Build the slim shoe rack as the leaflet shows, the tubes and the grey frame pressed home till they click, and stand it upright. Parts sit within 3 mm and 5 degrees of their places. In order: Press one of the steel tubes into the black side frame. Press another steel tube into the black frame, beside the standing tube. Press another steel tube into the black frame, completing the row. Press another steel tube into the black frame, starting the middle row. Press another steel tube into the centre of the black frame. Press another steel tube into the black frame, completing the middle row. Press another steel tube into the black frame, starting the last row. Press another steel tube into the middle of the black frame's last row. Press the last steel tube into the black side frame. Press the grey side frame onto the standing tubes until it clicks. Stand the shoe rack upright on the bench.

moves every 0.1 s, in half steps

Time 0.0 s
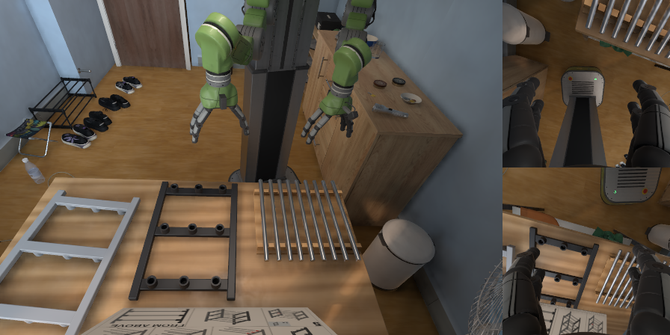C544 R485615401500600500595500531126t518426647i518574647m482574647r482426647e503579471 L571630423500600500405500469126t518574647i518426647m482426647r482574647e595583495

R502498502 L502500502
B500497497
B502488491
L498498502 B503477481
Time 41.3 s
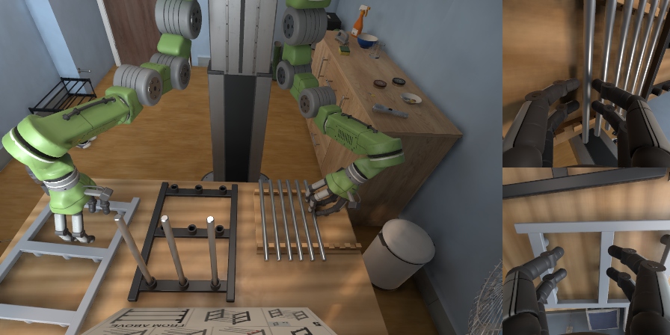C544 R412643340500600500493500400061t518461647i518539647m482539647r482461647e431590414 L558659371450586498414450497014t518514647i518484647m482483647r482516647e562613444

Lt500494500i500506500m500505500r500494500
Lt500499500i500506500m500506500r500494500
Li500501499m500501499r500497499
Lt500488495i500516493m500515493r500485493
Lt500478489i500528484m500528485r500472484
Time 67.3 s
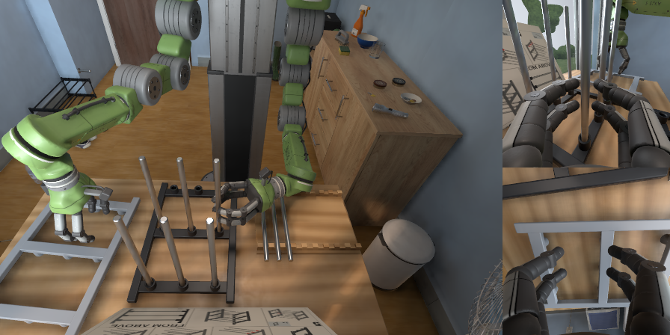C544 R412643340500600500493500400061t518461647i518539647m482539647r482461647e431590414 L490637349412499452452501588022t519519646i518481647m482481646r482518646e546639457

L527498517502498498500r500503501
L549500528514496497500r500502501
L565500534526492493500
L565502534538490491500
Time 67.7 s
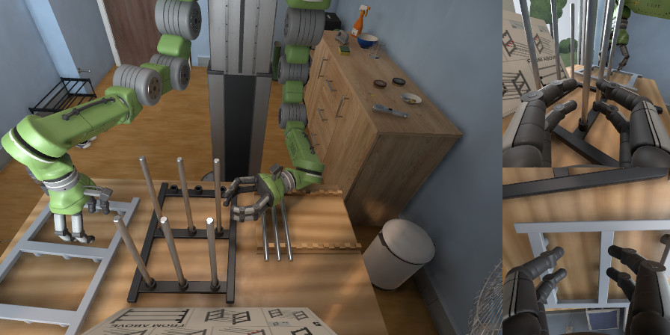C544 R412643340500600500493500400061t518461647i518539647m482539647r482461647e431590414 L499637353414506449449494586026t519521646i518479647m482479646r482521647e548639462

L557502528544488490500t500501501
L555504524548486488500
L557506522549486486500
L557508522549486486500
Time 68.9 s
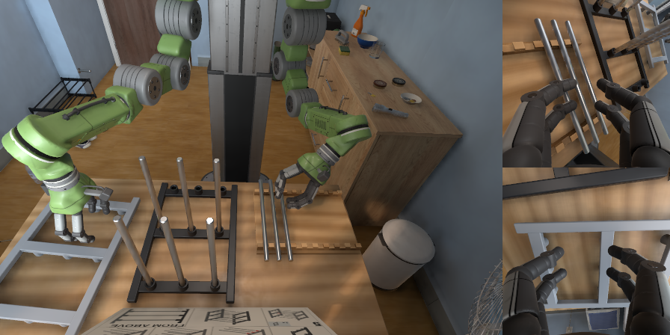C544 R412643340500600500493500400061t518461647i518539647m482539647r482461647e431590414 L533645367438572468422447533027t519522647i518479647m482479646r482521647e554622458

Re500500498 L534512513549488486500e512460448
L524514509549488486500
L516518507546486488500
L504522506532490491500
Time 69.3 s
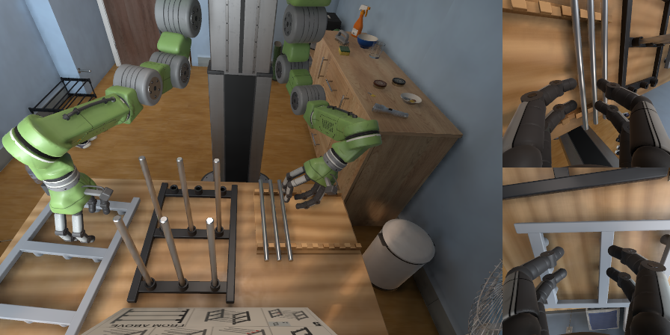C544 R412643340500600500493500400061t518461647i518539647m482539647r482461647e431590414 L540648370447584490415447507027t519522647i518479647m482479646r482521647e555613448

L496522504518494495500
L496514504508498496500
hold
hold
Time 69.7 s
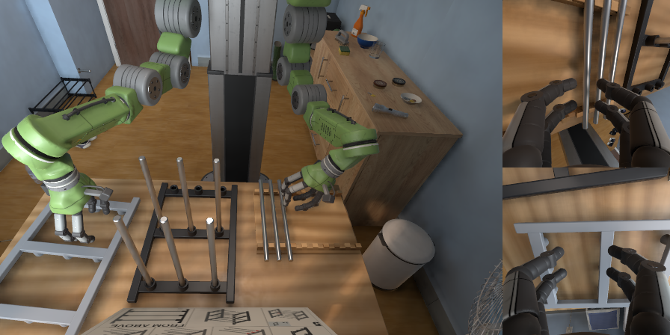C544 R412643340500600500493500400061t518461647i518539647m482539647r482461647e431590414 L540652370451587499413451497027t519522647i518479647m482479646r482521647e555612445

hold
hold
hold
L500500502
L498500502
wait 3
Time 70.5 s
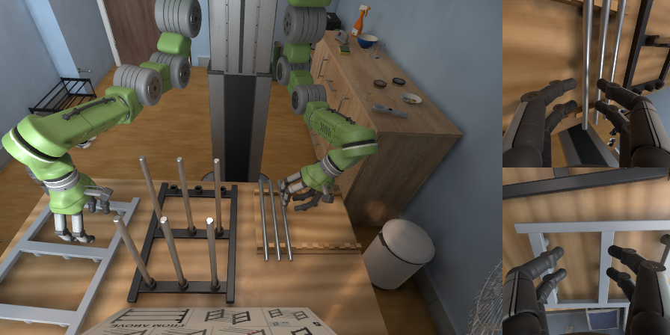C544 R412643340500600500493500400061t518461647i518539647m482539647r482461647e431590414 L540652370451587499413451497027t519522647i518479647m482479646r482521647e555612446

L488522502t500494500i500505500m500504501r500495500
L476544501498500502500
L478542501t500494500i500505500m500504500r500494500
L488522502t500494500i500505500m500506500r500494500
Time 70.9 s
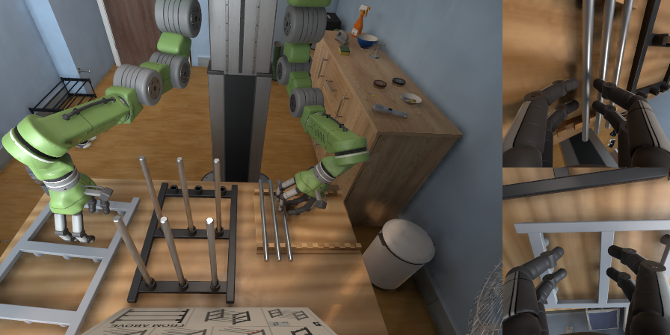C544 R412643340500600500493500400061t518461647i518539647m482539647r482461647e431590414 L536659370450586498414450498017t519516647i518483647m482482647r482517647e554616446

Lt500494500i500505500m500506500r500494500
Lt500494500i500505500r500494500
Lt500499500i500505500m500506500r500494500
L502500502t500494497i500507497m500508497r500492497
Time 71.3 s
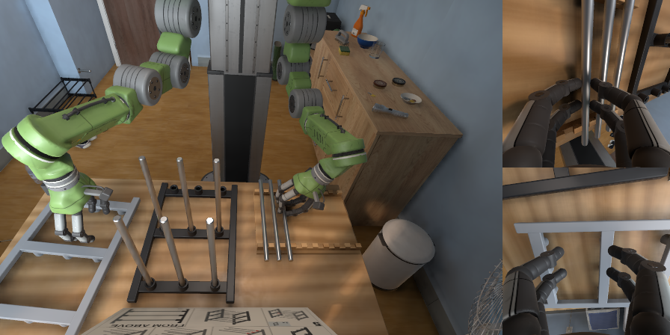C544 R412643340500600500493500400061t518461647i518539647m482539647r482461647e431590414 L535659370450587498413450498010t519513648i518486647m482486648r482512648e553616447

Lt500484492i500522489m500522489r500478489
Lt500474485i500533479m500533479r500466478
Lt500472484i500536477m500536476r500463475
Lm500535477r500464476
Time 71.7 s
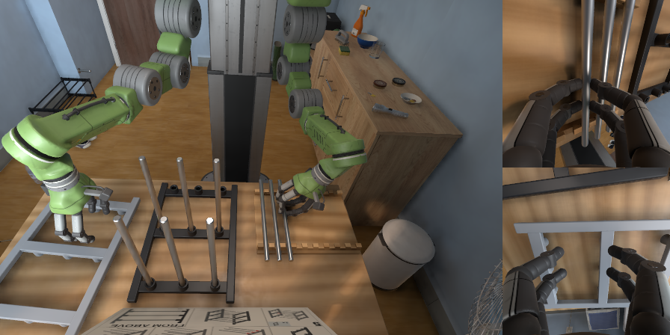C544 R412643340500600500493500400061t518461647i518539647m482539647r482461647e431590414 L535660370450587498414450498006t519510646i518488646m482488646r482511646e553616447

Lr500465477
L500496502
L500484504
L498470508496502504500
L489450518484510509500
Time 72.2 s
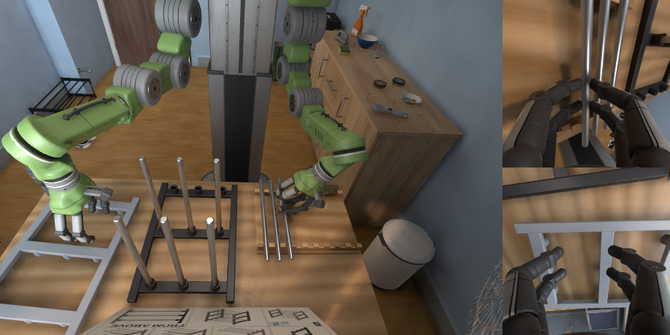C544 R412643340500600500493500400061t518461647i518539647m482539647r482461647e431590414 L535657370449586497414449499006t519510646i518488646m482488646r482511646e553615447

L481436529469516517500
L467436539463520521500
L454444542461524523500
L438454540459524522500
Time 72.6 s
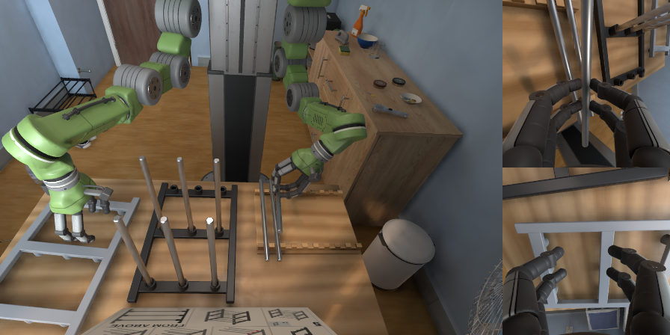C544 R412643340500600500493500400061t518461647i518539647m482539647r482461647e431590414 L528644377437577485422441523006t519510646i518488646m482488646r482511646e552617459

L427458537459524522500
L413464535461524523500
L407466531461524523500
Re500498498 L401470524461524523500e487536534
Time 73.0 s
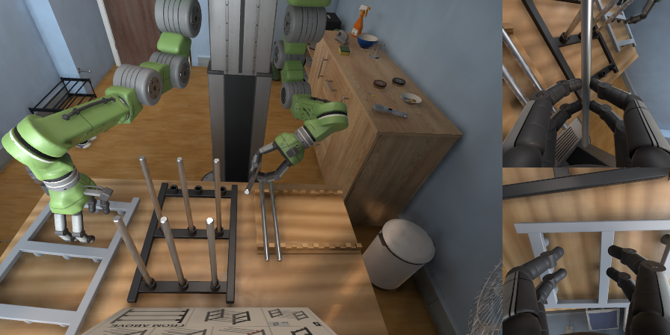C544 R412643340500600500493500400061t518461647i518539647m482539647r482461647e431590414 L513637383426563477436441549006t519510646i518488646m482488646r482511646e549623471

L399472520463522523500
L397476516465522523500
L396476510463520521500
L394478506463520521500
